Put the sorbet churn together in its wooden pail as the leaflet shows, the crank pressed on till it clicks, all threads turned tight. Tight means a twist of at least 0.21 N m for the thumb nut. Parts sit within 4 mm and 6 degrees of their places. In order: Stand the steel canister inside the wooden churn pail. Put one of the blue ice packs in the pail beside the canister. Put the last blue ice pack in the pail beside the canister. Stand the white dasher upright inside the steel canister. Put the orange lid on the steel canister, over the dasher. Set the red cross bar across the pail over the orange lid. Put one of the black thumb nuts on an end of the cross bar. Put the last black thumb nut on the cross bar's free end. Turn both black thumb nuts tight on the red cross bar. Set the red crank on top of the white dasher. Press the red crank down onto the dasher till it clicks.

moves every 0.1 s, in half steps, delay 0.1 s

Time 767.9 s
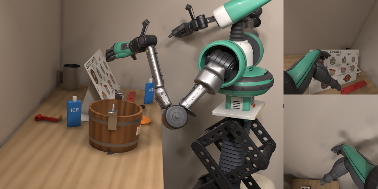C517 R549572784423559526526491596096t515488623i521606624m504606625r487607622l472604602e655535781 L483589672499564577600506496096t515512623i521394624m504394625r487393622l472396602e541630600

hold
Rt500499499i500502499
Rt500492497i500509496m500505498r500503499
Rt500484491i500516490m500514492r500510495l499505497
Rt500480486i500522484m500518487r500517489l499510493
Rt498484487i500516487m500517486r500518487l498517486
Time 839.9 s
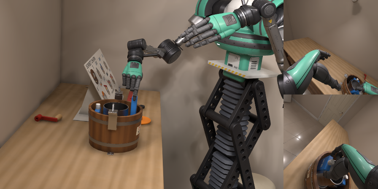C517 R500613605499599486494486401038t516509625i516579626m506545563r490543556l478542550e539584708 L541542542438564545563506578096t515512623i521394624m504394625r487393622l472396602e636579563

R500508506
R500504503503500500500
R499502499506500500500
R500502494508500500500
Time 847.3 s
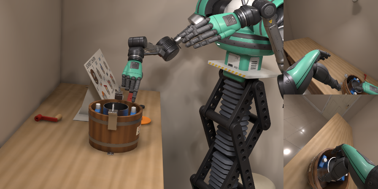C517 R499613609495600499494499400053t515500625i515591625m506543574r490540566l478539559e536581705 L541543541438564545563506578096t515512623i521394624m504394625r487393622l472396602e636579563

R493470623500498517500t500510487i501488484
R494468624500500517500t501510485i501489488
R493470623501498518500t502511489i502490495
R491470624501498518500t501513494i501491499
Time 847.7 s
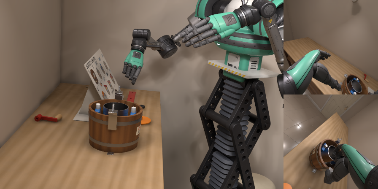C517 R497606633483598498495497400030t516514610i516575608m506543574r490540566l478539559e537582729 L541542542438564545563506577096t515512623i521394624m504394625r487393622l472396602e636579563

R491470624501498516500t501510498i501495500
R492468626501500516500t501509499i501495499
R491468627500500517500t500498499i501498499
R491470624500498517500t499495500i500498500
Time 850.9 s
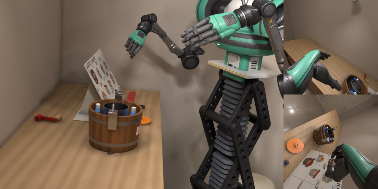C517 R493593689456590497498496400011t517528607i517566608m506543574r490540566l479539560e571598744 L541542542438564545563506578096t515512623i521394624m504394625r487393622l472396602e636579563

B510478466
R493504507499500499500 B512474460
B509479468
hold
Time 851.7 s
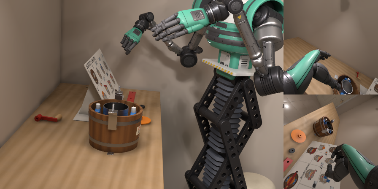C517 R489592707455589502488496401011t517528607i517566608m506543574r490540566l479539560e572597755 L523542556442564552570506571096t515512623i521394624m504394625r487393622l472396602e617579568

hold
hold
hold
hold
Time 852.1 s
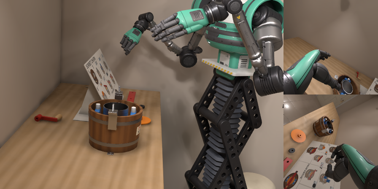C517 R487593709456590501488496401011t517528607i517566608m506543574r490540566l479539560e571597756 L520542558443564551570506571096t515512623i521394624m504394625r487393622l472396602e617579569

hold
hold
R499504501 L499504501
R497514503e499502520 L496512504e501512499
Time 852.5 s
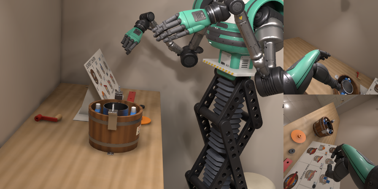C517 R488592708456590502488496401011t517528607i517566608m506543574r490540566l479539560e571597755 L522542556443564551570506571096t515512623i521394624m504394625r487393622l472396602e617579569

R497526503e498510532 L497522503e501522499
R500536500e495522535 L500536500e502536496
R501542499e498530530 L501544499e502544496
R501552499e502534528 L501554499e503550500
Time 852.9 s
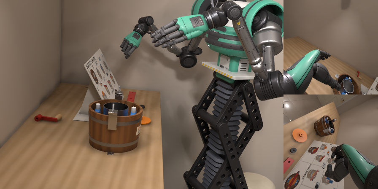C517 R487599708456590502488496401011t517528607i517566608m506543574r490540566l479539560e572599760 L521548557443564551570506571096t515512623i521394624m504394625r487393622l472396602e618583569

R500554500e502534526 L500554500e503550500
R500552500e501534521 L499552501e501550499
R500546500e497536517 L499546501e500546497
R500544500e497536514 L500544500e497546497
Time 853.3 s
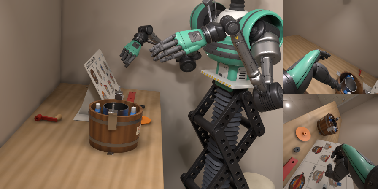C517 R488610708456590502488496401011t517528607i517566608m506543574r490540566l479539560e572606766 L521560557443564551570506571096t515512623i521394624m504394625r487393622l472396602e619593569

R500544500e497536514 L500544500e497544497
R500542500e495536513 L500542500e496544496
R500542500e494538511 L500544500501500499500e497544494
R500544500e496538510 L500544500e496546496
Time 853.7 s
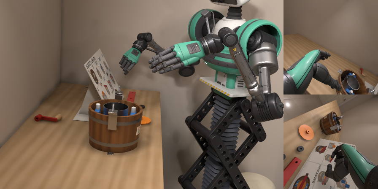C517 R487619708456590502488496401011t517528607i517566608m506543574r490540566l479539560e572614768 L521569557443564551570506571096t515512623i521394624m504394625r487393622l472396602e619603568

R500546500e497538511 L500546500e497548497
R500546500e497536511 L500544500e497546497
R500544500e497536511 L500544500e499546496
R500544500e497536511 L500544500e499546496
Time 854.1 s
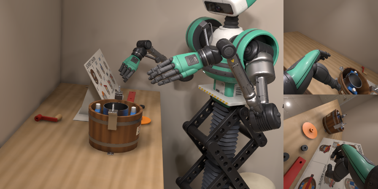C517 R487628708456590502488496401011t517528607i517566608m506543574r490540566l479539560e571622771 L521578557443564552570505571096t515512623i521394624m504394625r487393622l472396602e618613567

R501546501501500499500e497536511 L500546500e497548497
R500544500e497536511 L500544500e497548497
R500542500e497534511 L500540500e496546496
R500542500e498534513 L500540500e497544494
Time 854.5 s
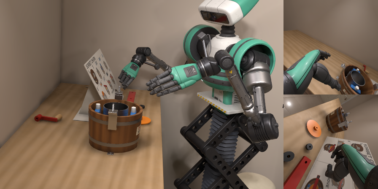C517 R487637708456590502488497401011t517528607i517566608m506543574r490540566l479539560e571629773 L521587557443564552570505571096t515512623i521394624m504394625r487393622l472396602e618622567

R500538500e498532513 L501538501e496544493
R500528500499500501500e493530513 L501528501e495538489
R500516500e494518514 L503516500499500501500e496526490
Re497504511 L501506501
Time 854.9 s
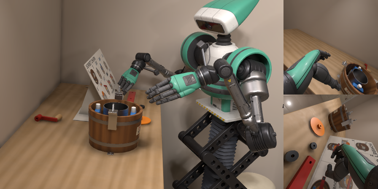C517 R488644708456590502488496401011t517528607i517566608m506543574r490540566l479539560e570635776 L521594557443564552570505571096t515512623i521394624m504394625r487393622l472396602e617631565

hold
hold
hold
R500502500
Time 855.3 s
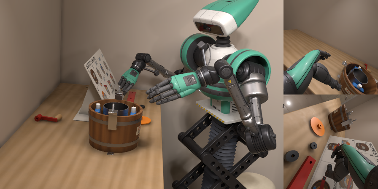C517 R488644708456590502488496401011t517528607i517566608m506543574r490540566l479539560e569636777 L521594557443564551570506571096t515512623i521394624m504394625r487393622l472396602e617632564

L499502499
R493486501
R480462505501500499500
R463432508
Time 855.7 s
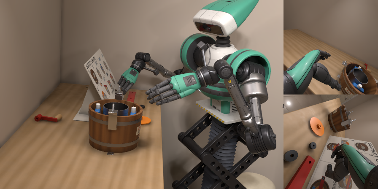C517 R487642708456590502488496401011t517528607i517566608m506543574r490540566l479539560e568636777 L521594557443564551570506571096t515512623i521394624m504394625r487393622l472396602e617632564

R452408510503500497500
R445394511503500497500
R442388511504500496500
R442388511
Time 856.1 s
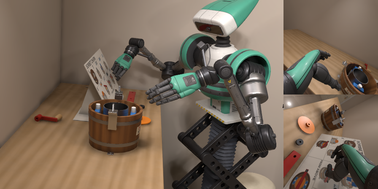C517 R475621711458591504488499401011t517528607i517566608m506543574r490540566l479539560e546621781 L521594557443564551570506571096t515512623i521394624m504394625r487393622l472396602e617632564

R443390513503500497500e422410499
R444392514503500497500e427424484
R442394517503500497500e427440467
R438406528503500497500
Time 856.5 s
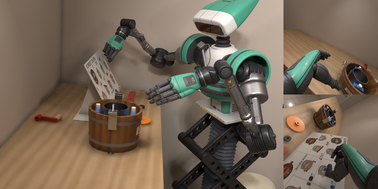C517 R464599714461592507488502401011t517528607i517566608m506543574r490540566l479539560e531605778 L521594557443564551570506571096t515512623i521394624m504394625r487393622l472396602e617632564

R438426542503500494500
R439452561503500492500
R439476578504500490500
R438498595506500489500
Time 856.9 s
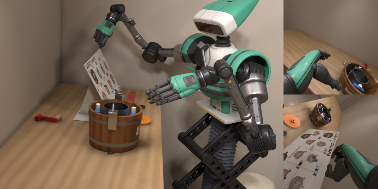C517 R453588723466594508488504401011t517528607i517566608m506543574r490540566l479539560e523599772 L521594557443564551570506571096t515512623i521394624m504394625r487393622l472396602e617632564

R435510606505502487500
R436522607505502487500
R441534603507502487500
R447554592512504489500
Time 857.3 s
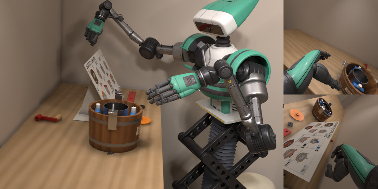C517 R440592747476596511488508401011t517528607i517566608m506543574r490540566l479539560e517591766 L521594557443564551570506571096t515512623i521394624m504394625r487393622l472396602e617632565

R451576579516506493500
R460594571516506496500
R470604567514502498500
R483610563513498496500
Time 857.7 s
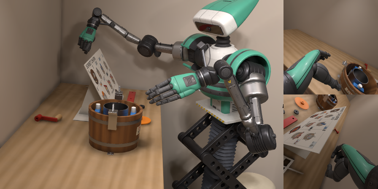C517 R432607760481596519486517402011t517528607i517566608m506543574r490540566l479539560e516589764 L521594557443564551570506571096t515512623i521394624m504394625r487393622l472396602e617632565

R496612556513494493500
R513614548512494492500
R530614540509494492500
R540610534507494493500
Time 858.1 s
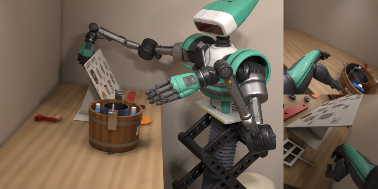C517 R433630771485595526491525404011t517528607i517566608m506543574r490540566l479539560e516594764 L521594557443564551570506571096t515512623i521394624m504394625r487393622l472396602e617632565

R540600528507496493500
R533584521507496493500
R525564515
R515540510503498497500e515508513
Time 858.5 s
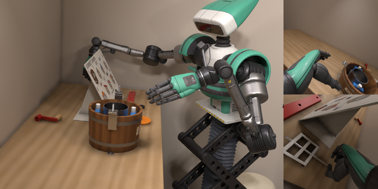C517 R441651777489595531495530405011t517528607i517566608m506543574r490540566l479539560e524604772 L521594557443564551570506571096t515512623i521394624m504394625r487393622l472396602e617632565

R508518506
hold
hold
hold
hold
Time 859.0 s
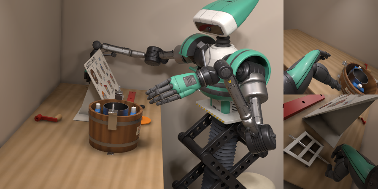C517 R442653778489594531496531405011t517528607i517566608m506543574r490540566l479539560e525605773 L521594557443564551570506571096t515512623i521394624m504394625r487393622l472396602e617632564

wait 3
Re496512490
R500498500e492522483
R500500500e492526480
Re492524480
Re491522479
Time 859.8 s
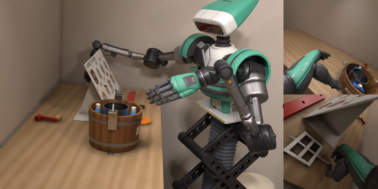C517 R442653778489595531496531405011t517528607i517566608m506543574r490540566l479539560e524608770 L521594557443564551570506571096t515512623i521394624m504394625r487393622l472396602e617632565

Re492518477
hold
hold
hold
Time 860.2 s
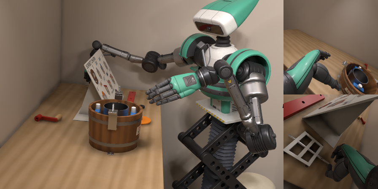C517 R442653778489595531496530405011t517528607i517566608m506543574r490540566l479539560e523611766 L521594557443564551570506571096t515512623i521394624m504394625r487393622l472396602e617632565

hold
R496516501
R491534503
R491542505
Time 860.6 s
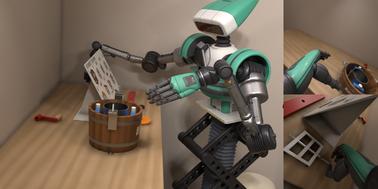C517 R441655778489594531496531405011t517528607i517566608m506543574r490540566l479539560e523611766 L521594557443564551570506571096t515512623i521394624m504394625r487393622l472396602e617632565

R494534508500498500500 L500500500
R497520508
hold
hold
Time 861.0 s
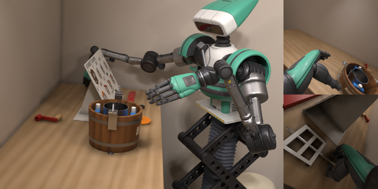C517 R440661779489594531497531405011t517528607i517566608m506543574r490540566l479539560e521611764 L521594557443564551570506571096t515512623i521394624m504394625r487393622l472396602e617632565

hold
R500498500t500505500i500495500
R501496501
Ri501495500
R500498500500502500500i501495500
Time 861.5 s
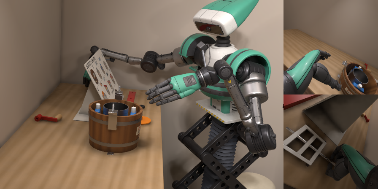C517 R440661779489594531497531405005t517532607i518562608m506543574r490540566l479539560e521611764 L521594557443564551570506571096t515512623i521394624m504394625r487393622l472396602e617632565

Rt500501500i501495500
R500500500500500500500t500502500i500495500
Rt500503500i500495500
Rt500503499i500495499
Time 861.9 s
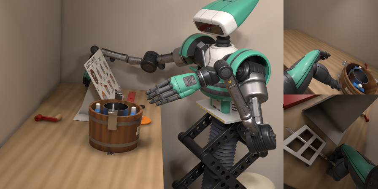C517 R440661779489594531496531405000t517535607i519555608m506543574r490540566l479539560e521611764 L521594557443564551570506571096t515512623i521394624m504394625r487393622l472396602e617632565

Rt500503499i501496499
Rt500501498
Rt501504497i501495497m500500498r500500498l500500498
Rt501506497i501494496m500500497r500500497
Ri501493496m500500497r500500497l500500497
Rt501507497m500500497r500500497
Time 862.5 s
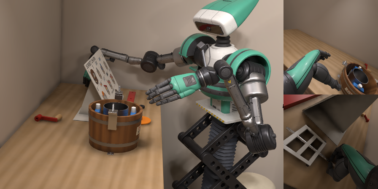C517 R440661779489594531496531405000t518535606i519554608m506543572r490540564l479539558e521611764 L521594557443564551570506571096t515512623i521394624m504394625r487393622l472396602e617632565

Rt501508496i502492495m500500497l501501498
Rt501509496r500501498l501501498
Rt501510495i502491494m500501498r500501498
hold
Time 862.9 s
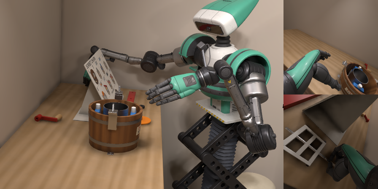C517 R440661779489594531496531405000t518535607i521553608m507543569r490541561l479540556e521611764 L521594557443564551570506571096t515512623i521394624m504394625r487393622l472396602e617632565

Rt500510495i498490494m500500498r500501498l500500499
Rt502511494i496490493l500500499
hold
Rt506512493i501489493m500500499r499500499l500501499
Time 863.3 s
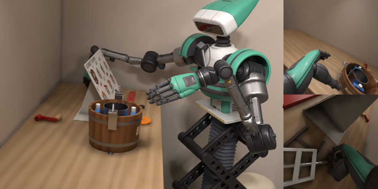C517 R440661779489594531496531405000t514537606i521552608m507544567r490542559l479540554e521611764 L521594557443564551570506571096t515512623i521394624m504394625r487393622l472396602e617632565

R500498500
R500492500501500507500t507514493i503488492m500501499r500501499l500501499
R501484499501500516500
R506470500501500527500
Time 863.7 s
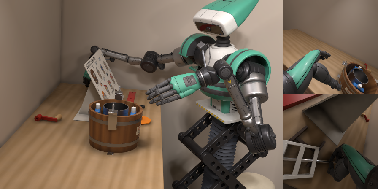C517 R440660779487594532496531405000t514537606i519552608m507544565r490542558l478541553e524613766 L521594557443564551570506571096t515512623i521394624m504394625r487393622l472396602e617632565

R510458499499500534500t507515492i503487491m500500499r500500498l500500499
R517446498500500544500e584548547
R524440496501500551500t507516491i503486490m500500498l500500499e595556539
R533436497501500557500e600562524
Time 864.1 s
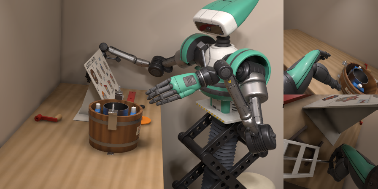C517 R441651779463587532488530405000t515537606i519552608m507545564r490542557l478542552e540623775 L521594557443564551570506571096t515512623i521394624m504394625r487393622l472396602e617632565

R540436498501500557500e595566504
R547438500501500557500
R552442500503500555500
R558442500503500555500
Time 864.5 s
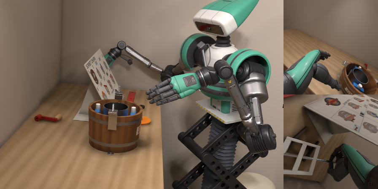C517 R447639778435569533478525406000t515537606i519552608m507545563r490542556l478542552e555633775 L521594557443564551570506571096t515512623i521394624m504394625r487393622l472396602e617632565

R562444499503500555500
R568448499501500557500
R572452498501500557500
R575452498503500555500
